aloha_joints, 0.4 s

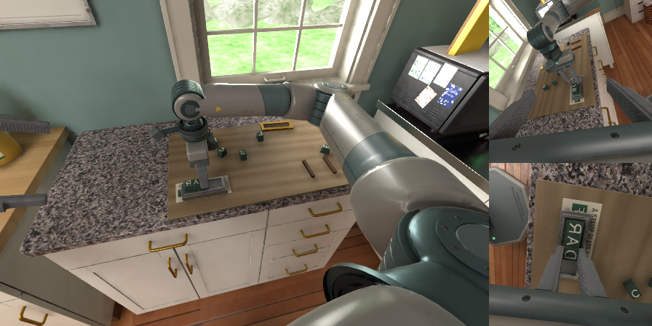R joints 79 39 -78 114 -96 98 3, 549 -175 59, -1 0 -100, 94 -34 -1, 25. L joints 55 35 -19 114 -71 87 -46, 527 102 299, -3 -89 -46, -92 21 -34, 128. Torso joints 732. Base. Camera 125 -44 550, 60 -39 -70, -54 -84 0
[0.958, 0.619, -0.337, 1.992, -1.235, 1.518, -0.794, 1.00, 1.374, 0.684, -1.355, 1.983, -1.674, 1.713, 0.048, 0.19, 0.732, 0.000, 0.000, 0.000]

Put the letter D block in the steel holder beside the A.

[0.958, 0.620, -0.337, 1.992, -1.235, 1.518, -0.795, 1.00, 1.364, 0.683, -1.360, 1.982, -1.686, 1.705, 0.047, 0.00, 0.732, 0.000, 0.000, 0.000]
